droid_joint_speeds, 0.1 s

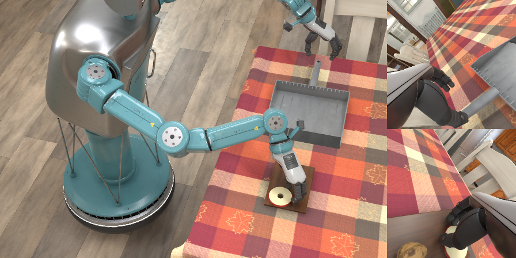R joints 93 23 -55 56 24 -92 72, 758 -323 32, 2 -2 -100, 61 -79 2, 30, tips 15 25 124, 21 69 125, 4 69 125. L joints 122 29 -96 69 74 -65 45, 752 188 125, 2 0 -100, -100 0 -2, 60, tips 15 -9 124, 21 -84 125, 4 -84 125. Torso joints 106. Camera 838 -1346 1368, -23 65 -73, 96 29 -5

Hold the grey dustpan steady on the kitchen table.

[-0.14, 0.25, 0.06, 0.48, 0.03, -0.18, 0.04, 0.69, 0.000, 0.000, 0.000, 0.000, 0.000, 0.000, 0.000, 0.000, 0.000, 0.00, 0.01, 0.00, 0.00, 0.00, 0.00, 0.00, 0.37, 0.000, 0.000, 0.000, 0.000, 0.000, 0.000, 0.000, 0.000, 0.000, 0.000]
